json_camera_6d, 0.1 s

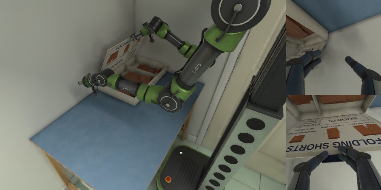R -50 -401 1161, -71 15 69, -52 54 -66, 24, tips 0 -21 145, 12 19 147, -12 20 146. L -313 -80 1010, -29 -4 95, -94 21 -28, 60, tips 0 39 145, 12 -38 146, -12 -38 147. Base. Camera 822, 2 -76 -65
{"right": {"position": [-0.050, -0.401, 1.161], "rotation": [0.475, 0.826, 0.304, -0.523, 0.543, -0.657], "gripper": 0.024, "thumb": [0.000, -0.021, 0.145], "index": [0.012, 0.019, 0.147], "middle": [-0.012, 0.020, 0.146]}, "left": {"position": [-0.313, -0.080, 1.010], "rotation": [0.191, 0.976, 0.103, -0.936, 0.213, -0.280], "gripper": 0.060, "thumb": [0.000, 0.039, 0.145], "index": [0.012, -0.038, 0.146], "middle": [-0.012, -0.038, 0.147]}, "base": [0.000, 0.000, 0.000]}

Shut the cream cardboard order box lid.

{"right": {"position": [-0.023, -0.375, 1.162], "rotation": [0.475, 0.825, 0.305, -0.523, 0.544, -0.657], "gripper": 0.025, "thumb": [0.000, -0.022, 0.145], "index": [0.012, 0.020, 0.147], "middle": [-0.012, 0.021, 0.146]}, "left": {"position": [-0.299, -0.070, 0.994], "rotation": [0.191, 0.976, 0.104, -0.937, 0.213, -0.278], "gripper": 0.060, "thumb": [0.000, 0.039, 0.145], "index": [0.012, -0.038, 0.147], "middle": [-0.012, -0.039, 0.147]}, "base": [0.000, 0.000, 0.000]}
